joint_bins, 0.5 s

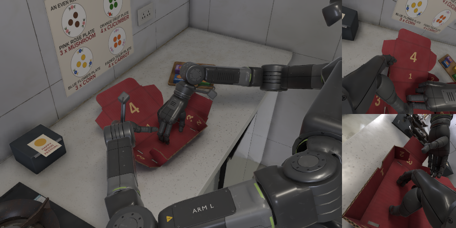R joints 59 25 -57 85 78 -71 -37, 496 -30 17, 1 0 -100, 12 99 0, 63, tips 15 8 124, 24 86 125, 6 85 125, -10 40 66, -22 39 59. L joints 69 45 -75 93 82 -36 74, 560 77 92, -10 -84 -53, -95 -8 30, 96, tips 15 23 117, 21 -117 118, 4 -117 119, -12 -118 115, -28 -115 95. Torso joints 276. Base. Camera 14 676 777, 45 -65 -62, -82 -57 0

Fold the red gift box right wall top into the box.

128 128 128 128 128 128 128 177 127 127 128 128 128 128 127 129 127 128 128 128 128 128 128 117 142 127 155 96 141 152 255 128 128 128 128 128 128 128 128 128 128 128 128 128 128 128 128 128 128 128
